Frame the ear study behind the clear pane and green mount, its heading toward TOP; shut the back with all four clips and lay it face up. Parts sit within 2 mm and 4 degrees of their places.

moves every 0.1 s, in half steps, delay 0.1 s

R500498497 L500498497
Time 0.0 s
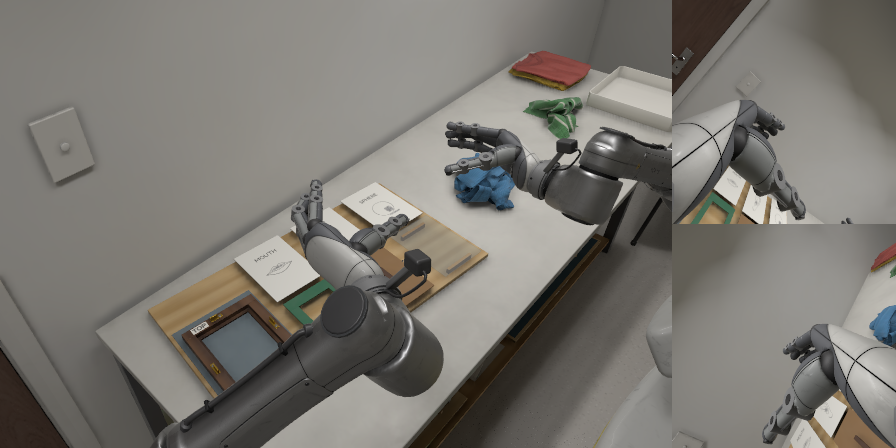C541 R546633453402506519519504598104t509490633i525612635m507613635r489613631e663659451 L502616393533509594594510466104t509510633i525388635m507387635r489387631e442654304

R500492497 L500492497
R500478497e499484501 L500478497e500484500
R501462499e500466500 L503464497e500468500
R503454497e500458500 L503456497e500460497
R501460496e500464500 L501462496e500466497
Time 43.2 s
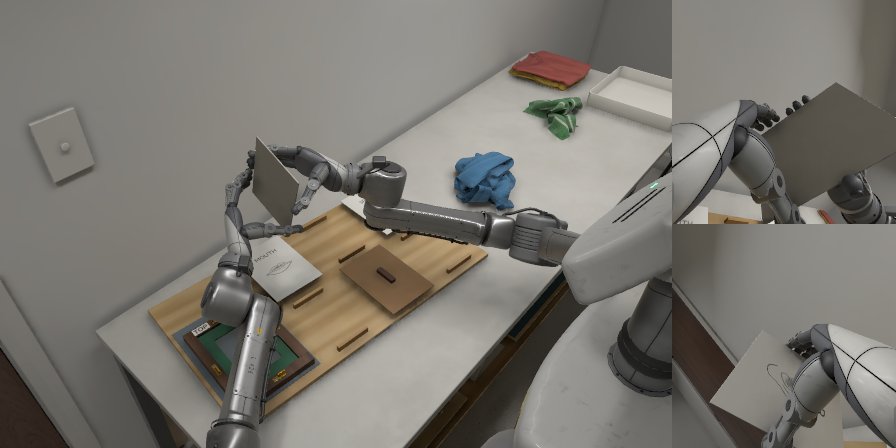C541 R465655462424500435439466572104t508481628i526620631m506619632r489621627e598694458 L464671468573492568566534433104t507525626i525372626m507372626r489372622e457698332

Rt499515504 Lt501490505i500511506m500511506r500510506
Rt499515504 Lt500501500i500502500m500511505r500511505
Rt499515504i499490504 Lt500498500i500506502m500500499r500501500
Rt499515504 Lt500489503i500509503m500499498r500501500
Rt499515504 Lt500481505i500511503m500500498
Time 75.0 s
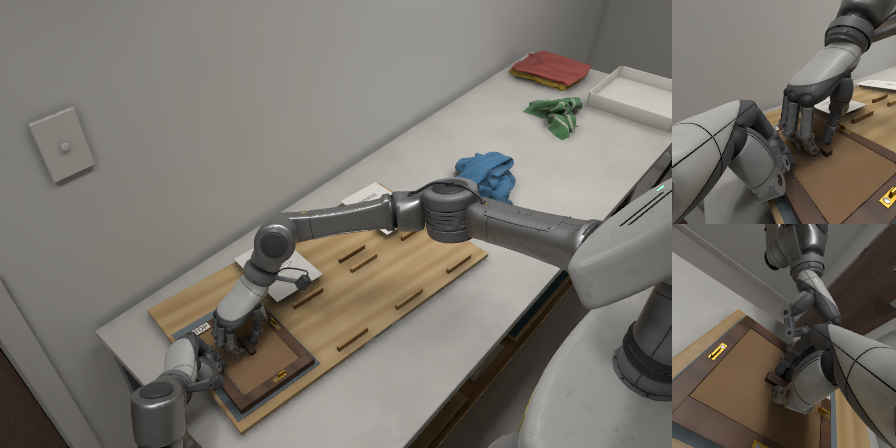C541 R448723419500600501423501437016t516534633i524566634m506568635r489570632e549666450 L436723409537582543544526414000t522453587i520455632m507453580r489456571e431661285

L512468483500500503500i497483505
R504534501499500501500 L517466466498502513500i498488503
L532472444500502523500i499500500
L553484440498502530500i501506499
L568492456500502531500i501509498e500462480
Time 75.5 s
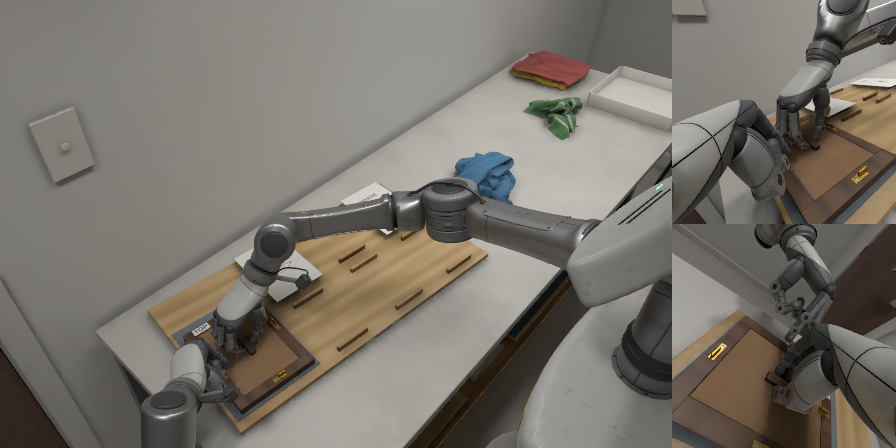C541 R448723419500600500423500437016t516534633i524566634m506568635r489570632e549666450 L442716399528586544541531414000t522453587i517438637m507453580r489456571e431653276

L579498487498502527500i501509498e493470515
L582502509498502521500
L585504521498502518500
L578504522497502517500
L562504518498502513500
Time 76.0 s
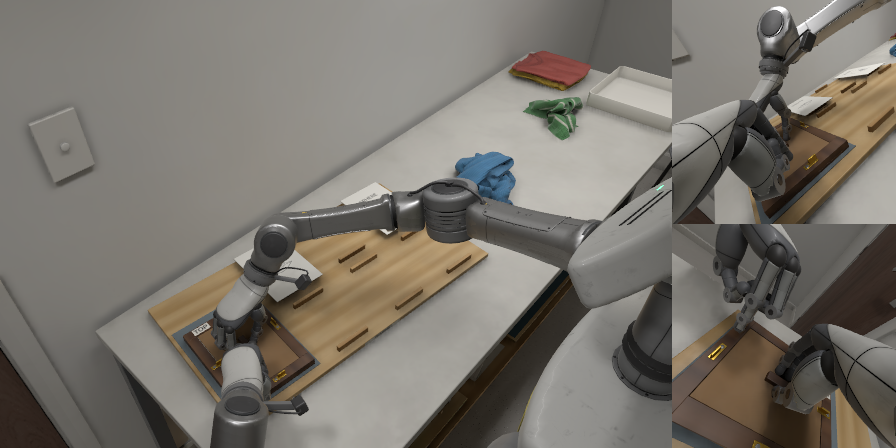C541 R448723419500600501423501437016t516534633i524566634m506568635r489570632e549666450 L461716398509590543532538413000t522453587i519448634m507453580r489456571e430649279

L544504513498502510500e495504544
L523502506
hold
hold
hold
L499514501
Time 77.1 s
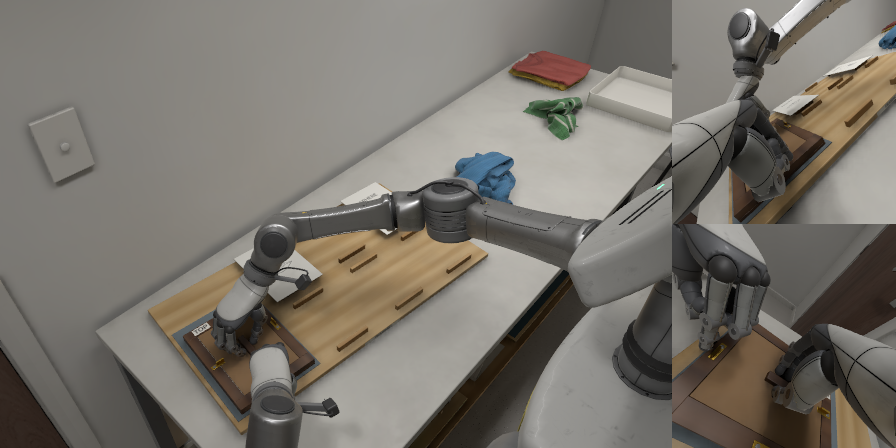C541 R448723419500600501423501437016t516534633i524566634m506568635r489570632e549666450 L469722400504591542529539413000t522453587i519448634m507453580r489456571e430654288

L487500518
L486500520
L484502515i498492503
L483502511i498490504
L482502507i498488504
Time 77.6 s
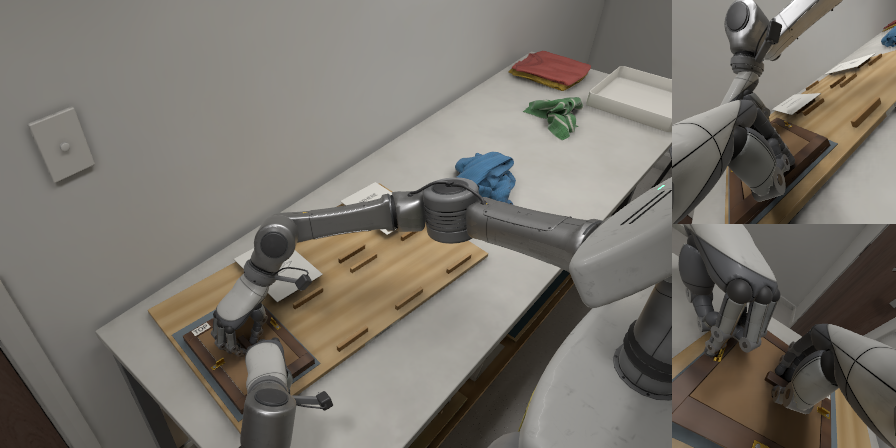C541 R448723419500600501423500437016t516534633i524566634m506568635r489570632e549666450 L466723404505591541529539412000t522453587i520456631m507453580r489456571e430655291

L480500503i498488504e500496497
L480500497i499491503e499490493
L480500494i499492502
L482500493i498492502
L485500493
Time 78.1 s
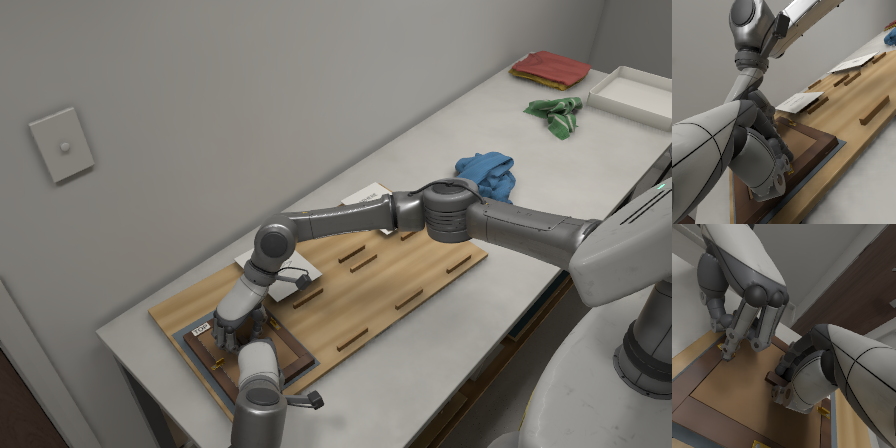C541 R448723419500600501423500437016t516535633i524566634m506568635r489570632e549666450 L463723404505591542529539412000t522453587i519448635m507453580r489456571e429654289

L489500494i498494502
hold
L496500504i499496501
L504496513i499496501
L507482513
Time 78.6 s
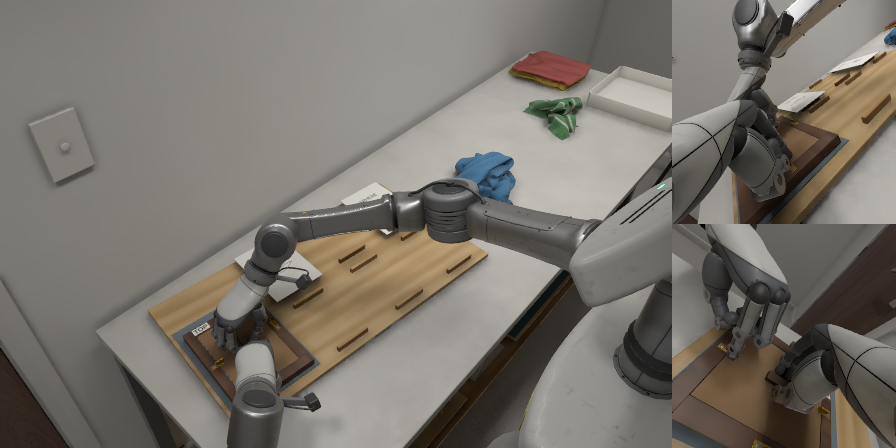C541 R448723419500600500423500437016t516535633i524567634m506568635r489570632e549666450 L462723403505591542529539412000t522453587i518444636m507453580r489456571e429654289

L506468506500504503500i500504499
L489470497499512507500i501506498
L473484490497522511500i501506498
L462494487496528516500
L459498484496528516500i500502500
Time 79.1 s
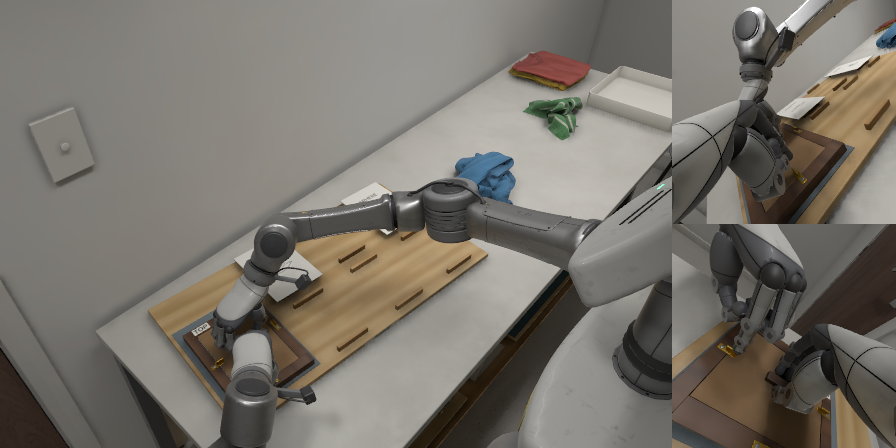C541 R448723419500600501423500437016t516534633i524566634m506568635r489570632e549666450 L460717404503591540520539410000t522453587i518448635m507453580r489456571e429648288

L468498487496524513500
L477500491497518508500i500501500
R506534500 L487500496i500499500
L494502500499502501500
hold
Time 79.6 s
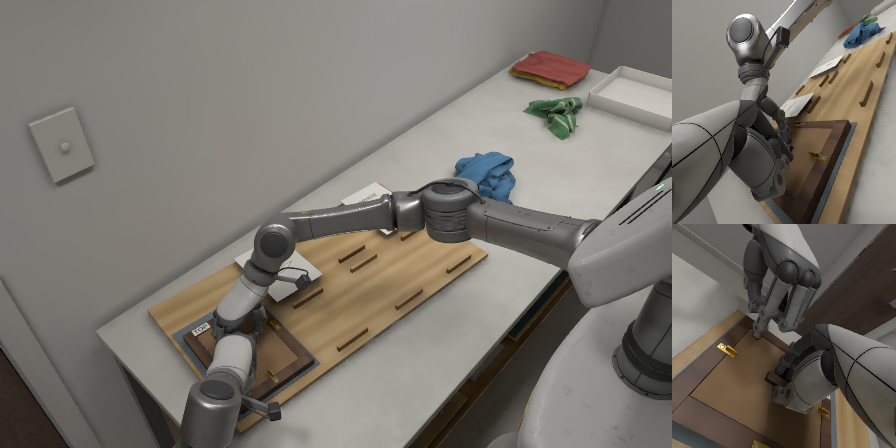C541 R448723419500600501423500437016t516534633i524566634m506568635r489570632e549666450 L453717401501593538499538407000t522453587i519449634m507453580r489456571e429645283

hold
R506520500 L500500500
R506508500t499497501i500503501
R504494499t499494501i500506501m500504501r500503500
R506480500t499493501i500507501m500505501r500504500
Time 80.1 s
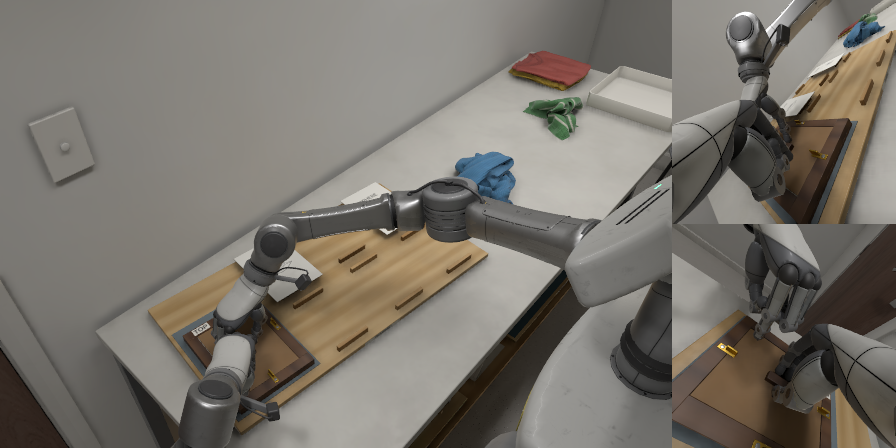C541 R448723419500600501423501437016t516535633i524567635m506568635r489570632e549665450 L453717401501593537500537407000t522453587i519448634m507453580r489456571e429644283

R507462501m500505500
R510452504499504504500 L504498501
R520460517496514513500 L498502510
R529476533491524520500 L493508521e497508525
R536488543488528522500 L488514528
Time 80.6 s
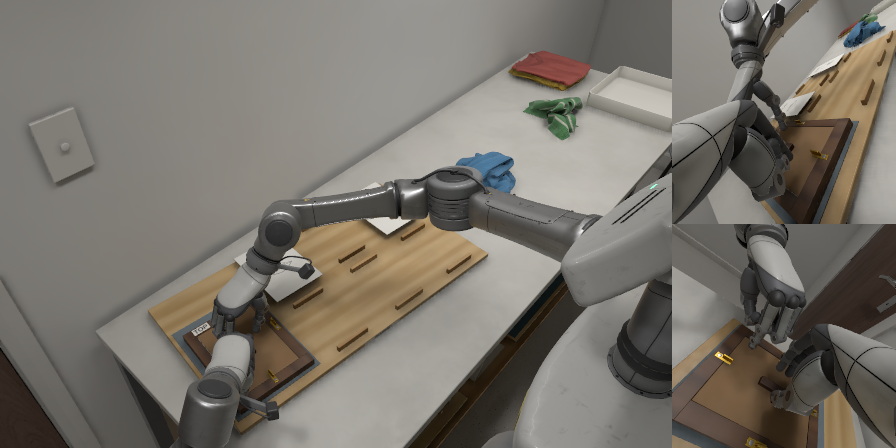C541 R450715421496600500420497440029t515528634i524574636m506574635r489574632e554662455 L452718402501593537500537407000t522453587i519448634m507453580r489456571e429644284

R538494544488530525500 L488520528500500503500
R536496540488530525500 L494524517
R538498539490528524500 L497526506
R536498537490528524500 L500526500
R535498536490528521500 L501524501
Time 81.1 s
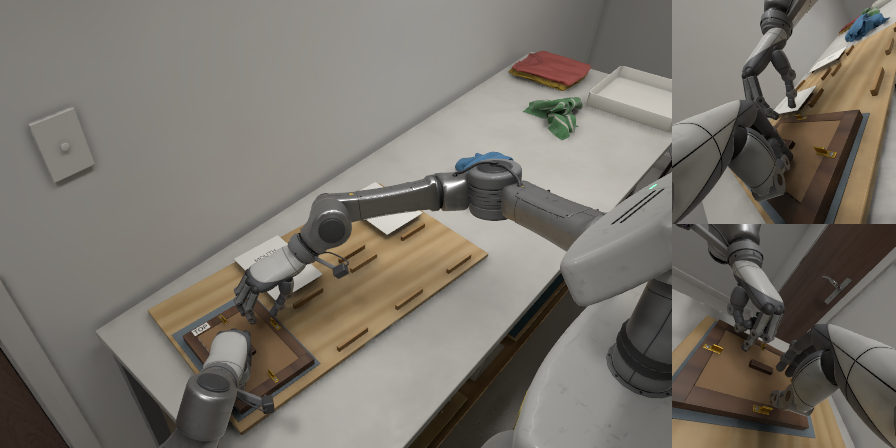C541 R458713431474596494411474464029t515528634i524574636m506574635r489574632e576666465 L449723407500593537499537407000t522453587i519448634m507453580r489456571e429649288

R528498529491522517500 L503528500500500500500i499497501
R518500521494514511500 L501536499
R508502511497508506500 L501538499
hold
hold
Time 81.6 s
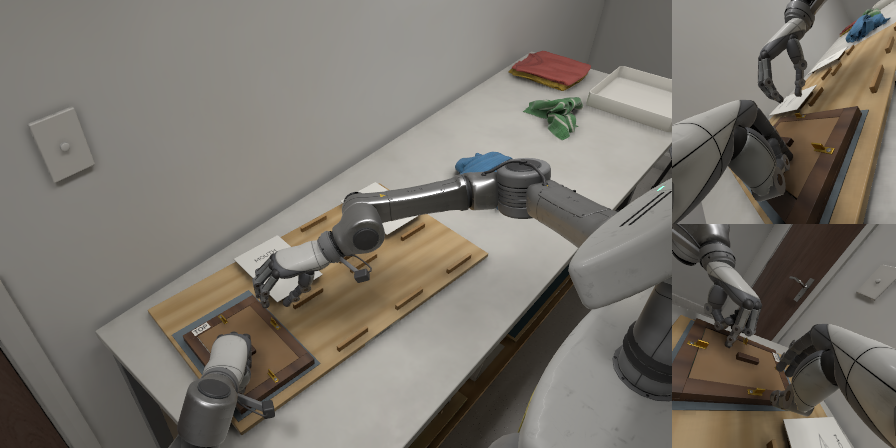C541 R464712438460591494411460481029t515528634i524574636m506574635r489574632e588668468 L450724407500592539499539408000t522453587i518448634m507453580r489456571e430653287

R499504501500500500500
R499502501
Li500498501
hold
Li500500499
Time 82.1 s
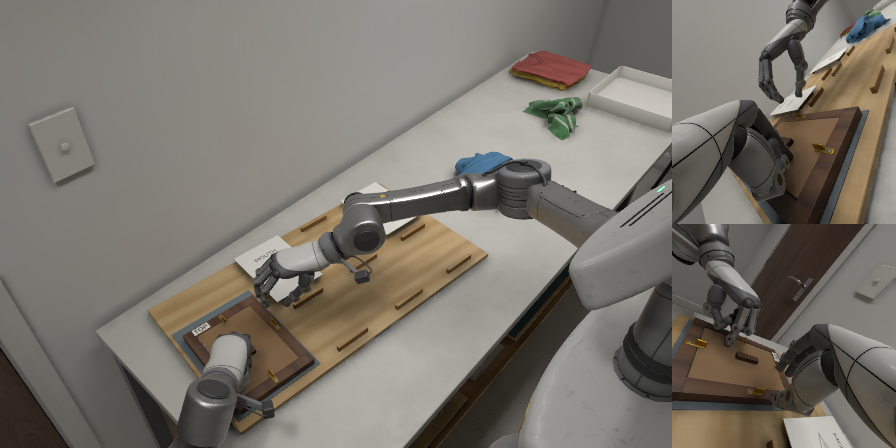C541 R463712438460591494411459481029t515528634i524574636m506574635r489574632e588668468 L449724407500592539499539408000t522453587i519449634m507453580r489456571e430654287

R499502501 Li500501499
R499502504 Li500502499
Li500502500
R499502501 Li500501500
Li501504499
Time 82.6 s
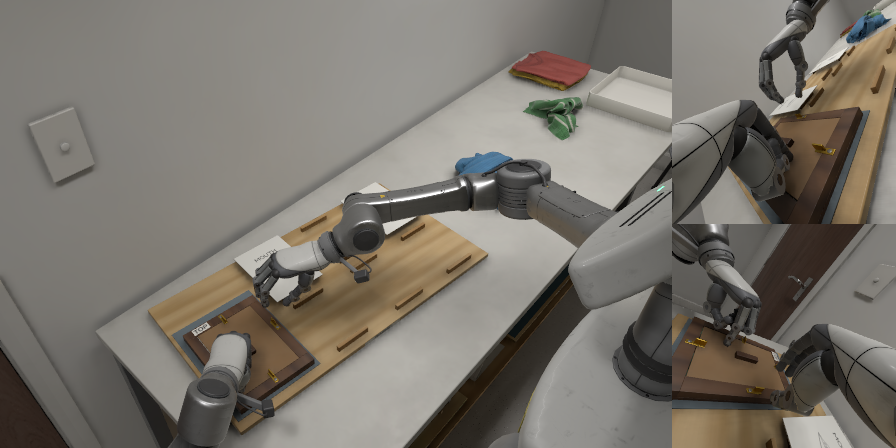C541 R463713438460591494411459481029t515528634i524574636m506574635r489574632e588668468 L449724407500592539499539408000t522453587i519450634m507453580r489456571e430654287

Li500501499
Rt500501500i501504500 Li500502499
Rt503517499i502524500m501512503r500504501 Li500501499
Rt508544491i503546494m500539504r499524502 Li500503499
Rt512563476i503564477m499570490r496555494 Li500502499
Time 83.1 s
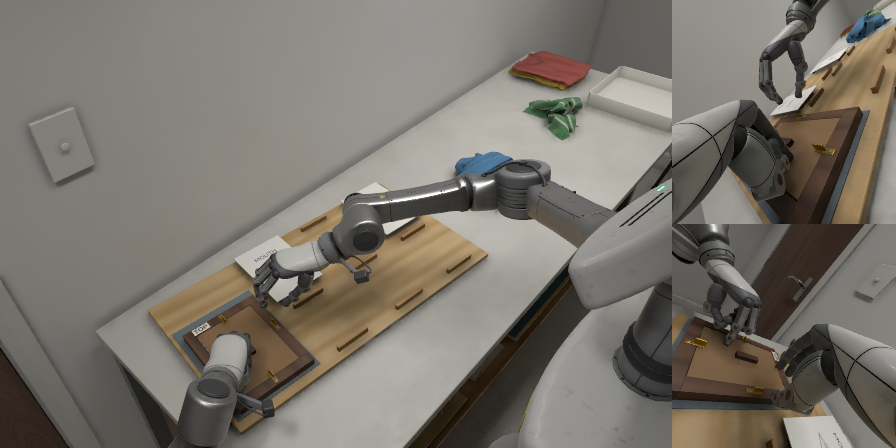C541 R463713438460591494411459481031t516532634i525582636m506577636r489575632e588669468 L449724407500592539499539408000t522453587i519449634m507453580r489456571e430654287

Rt512557468i502550475m498566479r494566480 Li500503499
Rt507531478i501530478m498541478r494552472 Li501505498
Rt503510491i500512489m499516488 Li501505498
Rt501503497i499501499m500509492r499506494 Li501506498
Rt499496500i493478518m499485510r500492508 Li501507497
